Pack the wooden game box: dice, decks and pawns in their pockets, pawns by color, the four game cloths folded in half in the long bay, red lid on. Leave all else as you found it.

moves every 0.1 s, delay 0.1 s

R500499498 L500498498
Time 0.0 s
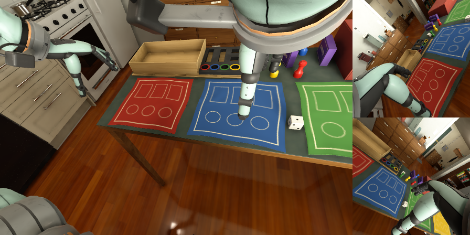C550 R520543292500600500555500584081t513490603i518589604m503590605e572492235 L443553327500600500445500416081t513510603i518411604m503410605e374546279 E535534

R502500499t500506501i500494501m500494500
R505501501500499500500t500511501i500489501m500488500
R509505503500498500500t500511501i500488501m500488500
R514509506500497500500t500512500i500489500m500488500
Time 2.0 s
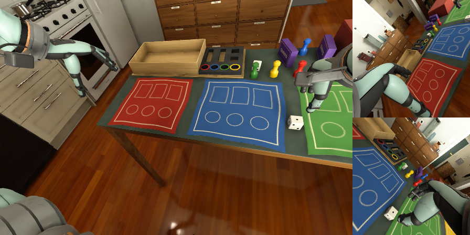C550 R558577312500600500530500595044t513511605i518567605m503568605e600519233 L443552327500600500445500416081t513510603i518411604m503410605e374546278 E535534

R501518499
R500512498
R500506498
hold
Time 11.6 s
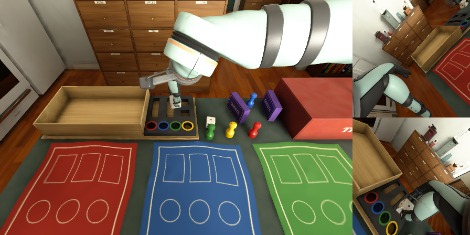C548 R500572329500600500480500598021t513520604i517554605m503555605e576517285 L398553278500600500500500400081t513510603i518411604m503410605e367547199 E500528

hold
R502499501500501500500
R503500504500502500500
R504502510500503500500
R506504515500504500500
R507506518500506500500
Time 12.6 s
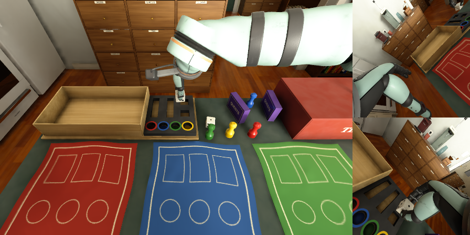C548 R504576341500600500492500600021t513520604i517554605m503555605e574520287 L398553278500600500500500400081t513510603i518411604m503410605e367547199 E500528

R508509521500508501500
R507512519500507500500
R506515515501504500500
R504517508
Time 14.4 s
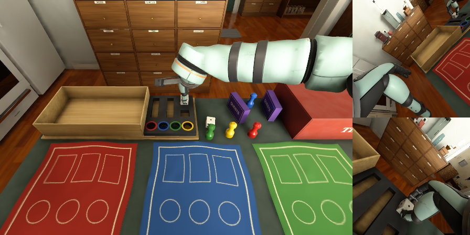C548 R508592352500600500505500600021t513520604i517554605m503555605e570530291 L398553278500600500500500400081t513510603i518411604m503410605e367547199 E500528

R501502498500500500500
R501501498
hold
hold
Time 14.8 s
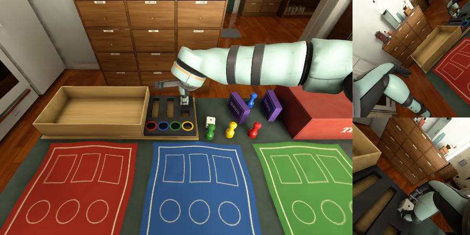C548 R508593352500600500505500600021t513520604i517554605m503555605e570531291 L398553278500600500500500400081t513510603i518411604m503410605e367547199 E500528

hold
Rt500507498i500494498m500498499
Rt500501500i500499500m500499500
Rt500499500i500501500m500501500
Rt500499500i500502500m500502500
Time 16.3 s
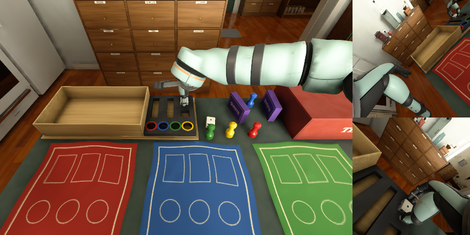C548 R508593352500600500505500600035t513515604i517563605m503563605e570531291 L398553278500600500500500400081t513510603i518411604m503410605e367547199 E500528

R501486499
R501480499
R501476499
R501474499
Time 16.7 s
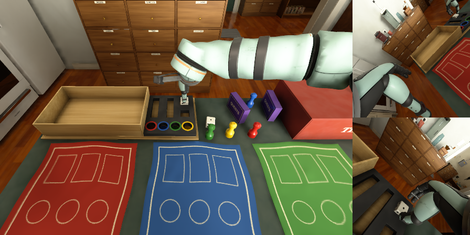C548 R508588352500600500505500600035t513515604i517563605m503563605e570528290 L398553278500600500500500400081t513510603i518411604m503410605e367547199 E500528

R501475500
R501478500
R501484499
R501490499
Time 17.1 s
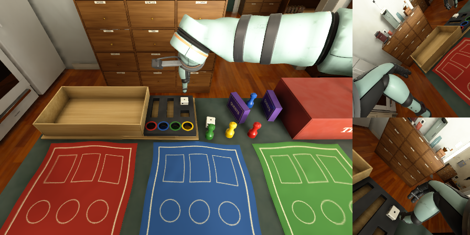C548 R508578353500600500505500600035t513515604i517563605m503563605e570523289 L398553278500600500500500400081t513510603i518411604m503410605e367547199 E500528

R501495499
hold
hold
hold
Le499507510
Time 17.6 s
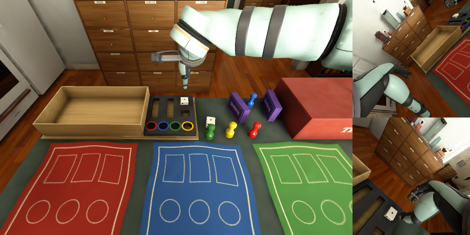C548 R508576353500600500505500600035t513515604i517563605m503563605e570522288 L398553278500600500500500400081t513510603i518411604m503410605e367547199 E500528

Le498515516
Le498518519
Re499503501 Le499518520
Le500517521
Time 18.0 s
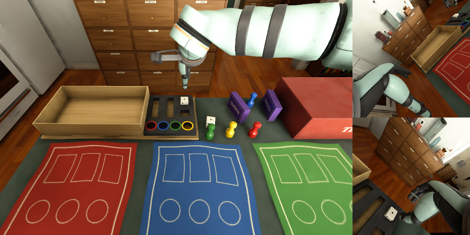C548 R508576352500600500505500600035t513515604i517563605m503563605e570522288 L398552278500600500500500400081t513510603i518411604m503410605e366552204 E500528

Le500517519
R501499498 Le501517520
R502498499t500495500i500505500m500505500 L503498500500501500500t500495501i500505501m500506500e502512520
R504498499t500489500i500511500m500511500 L508498502500502500500t500489501i500511501m500511500
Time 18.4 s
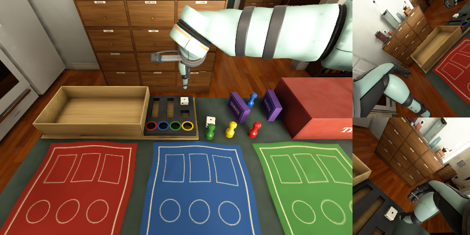C548 R508576352500600500505500600035t513515604i517563605m503563605e570522289 L398553278500600500500500400081t513510603i518411604m503410605e366560212 E500528

R508498498t500484500i500515500m500515500 L515500504500505500500t500489501i500512501m500512500
R513498497t500482500i500517500m500517500 L524500507500508500500t500488500i500511500m500512500
R517497497501500500500t500483499i500516499m500517500 L532500511500511500500t500489500i500511500m500512500
R519497497 L538501513500513500500t500489500i500511500m500512500e501489523
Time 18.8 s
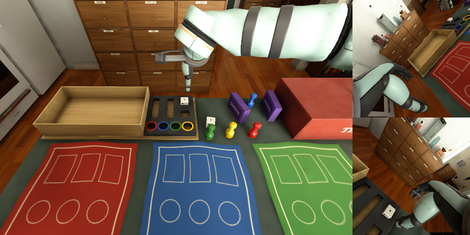C548 R511576352500600500505500600066t513500605i517579606m503578606e573522288 L404554280500600500493500400062t513498605i518424606m504423605e366560217 E500528

R520497498 L541502514501514500500t500495500i500502500m500502500e502489525
R521497498501500500500 L542502515501515500500t501482498i500510499m500505499
R521496496 L541501515500515499500t500498500i500503500m500503500
R521497496501500500500 L541502514500515499500t500492499i500507499m500505499
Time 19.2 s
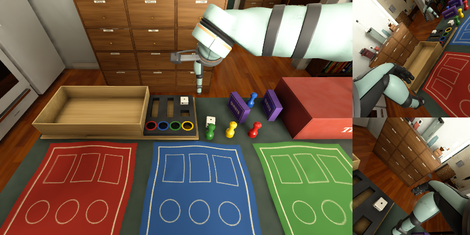C548 R519575351500600502505498600081t513490603i517587605m503590605e580521285 L421555287499600499472499404041t513487605i518433606m504432605e367552227 E500528

R520497497 L542502514501515499500t499504500i500498500m500501500e507470520
R520497497 L540502515501514499500i500498500e508473522
R520497497501501500500 L538501515501514498500e511493536
R520497497 L540501515501514498500e516516552
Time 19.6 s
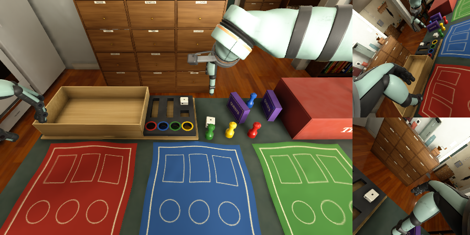C548 R527574350500600502505497600081t513490603i517587605m503590605e587520283 L438557294499600499452498412035t513484604i518436605m504436605e370539235 E500528

R520497497501500500500 L542502515501515499500e524522559
R521497497 L543502515501515500500e527522555
R521498496 L543502515501515500500
R520497497501500500500 L542501515501515499500
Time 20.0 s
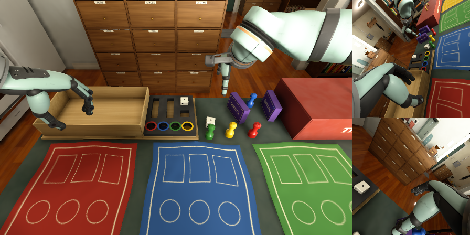C548 R536574350500600504506496600081t513490603i517587605m503590605e595520279 L456558301499600499434499425037t512485604i518436605m504435605e379545258 E500528

R520497496 L541502514500514499500
R520497496501501500500 L540502514500514499500
R520497497 L540502515501514499500e539516532
R520497497501500500500 L540502515501514499500e541516529
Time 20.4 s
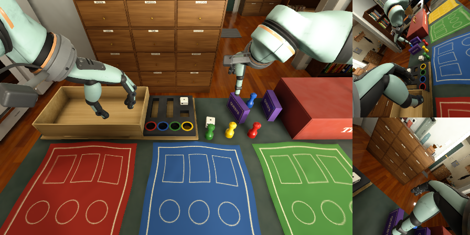C548 R545573348500600506506494600081t513490603i517587605m503590605e601520275 L473560308499600499419499441037t512485604i518435605m504435605e393550275 E500528

R520497497 L541503515501515499500
R520496497 L541502515501515500500
R520496497501500500500 L540502515501514500500
R520497496 L539502515500514499500
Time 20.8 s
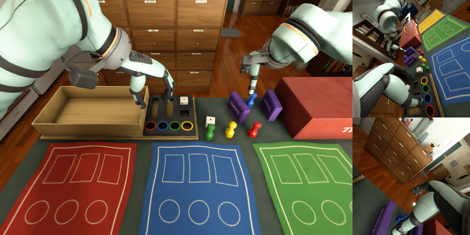C548 R553572347500600506506494600081t513490603i517587605m503590605e607521270 L491561314499600500408499460037t512485604i518435605m504435605e411554286 E500528

R519497496501501500500 L537503514500515499500
R519497497 L532504513501515499500
R519497497501500500500 L529506512501515498500
R519497497 L529510512500513499500e539510503
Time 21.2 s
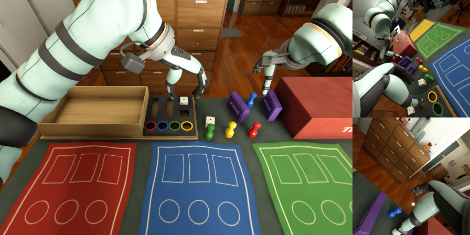C548 R562572347500600508507492599081t513490603i517587605m503590605e612522265 L507563321499600500402499482037t512485604i518435605m504435605e428555291 E500528

R519496497501500499500 L529516512500512499500
R519496497 L527524511501513499500
R518497497501500500500 L523529510501513499500
R516497497 L517529509500512499500
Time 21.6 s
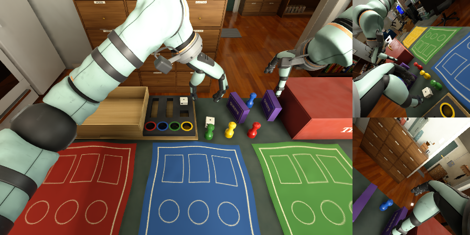C548 R571571346500600509507491599081t513490603i517587605m503590605e616522260 L521571326499600500400499503037t512485604i518435605m504435605e444559292 E500528

R512497497 L512524506500510499500
R507497498 L507516503501507500500
R503498498 L503508501501504500500
R501498498 L500502500
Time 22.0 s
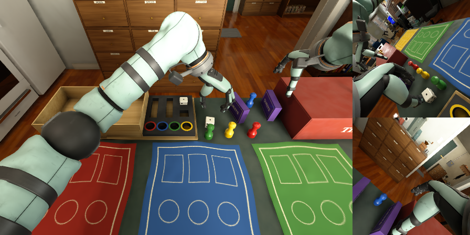C548 R577571345500600510507490599081t513490603i517587605m503590605e619523256 L527582330499600499402500518037t512485604i518435605m504435605e454562291 E500528

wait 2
L499498499
hold
R498498499
R497498499
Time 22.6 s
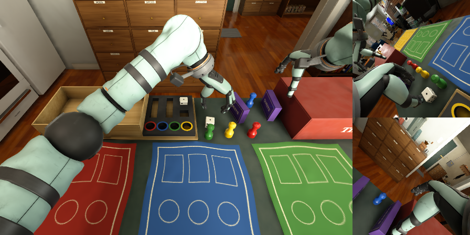C548 R577571345500600510507490599081t513490603i517587605m503590605e619523256 L527583330500600500402500519037t512485604i518435605m504435605e455562291 E500528

hold
hold
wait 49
L499500499i500501500m500501500
L499502499
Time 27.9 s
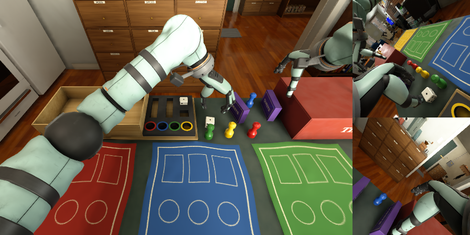C548 R577571345500600510507490599081t513490603i517587605m503590605e619523256 L527583330500600500402500519037t512485604i518436605m504435605e455562291 E500528

L499505498
L498509498
L498511499
L499513499
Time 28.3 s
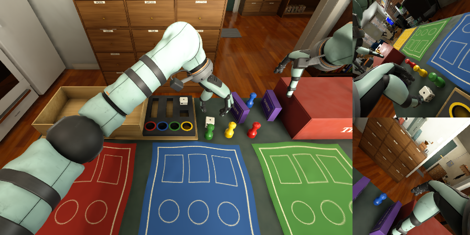C548 R577571345500600510507490599081t513490603i517587605m503590605e619523256 L527586330500600500402500519036t512485604i518436605m504436605e454564290 E500528

L499514498
L499513498
L499512499
L499510499
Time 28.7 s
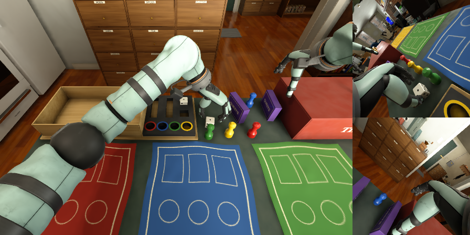C548 R577571345500600510507490599081t513490603i517587605m503590605e619523256 L527593330500600500402500519036t512485604i518436605m504436605e454568289 E500528

L499506498500500499500
L499503498
hold
L499499499
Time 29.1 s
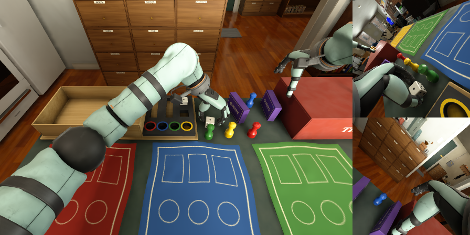C548 R577571345500600510507490599081t513490603i517587605m503590605e619523256 L527596330500600500402500519036t512485604i518436605m504436605e454571289 E500528

hold
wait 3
L498497498
L498496497
hold
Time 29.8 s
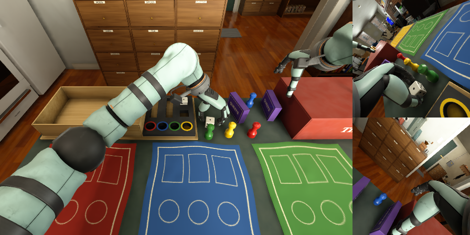C548 R577571345500600510507490599081t513490603i517587605m503590605e619523256 L527596330500600500402500519036t512485604i518436605m504436605e454571289 E500528

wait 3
Lt500497500i500504500m500503500
Lt500495500i500505500m500504500
Li500505500m500504500
Lt500496500i500505500m500504500
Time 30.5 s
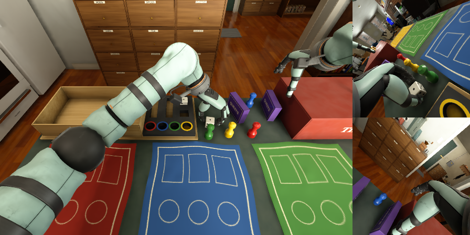C548 R577571345500600510507490599081t513490603i517587605m503590605e619523256 L527596330500600500402500519032t512483604i518439605m504439605e453571289 E500528

Lt500497500i500505500m500504500
Lt500497500i500505500m500504500
Lt500501500i500501500m500504500
Li500499500m500504500
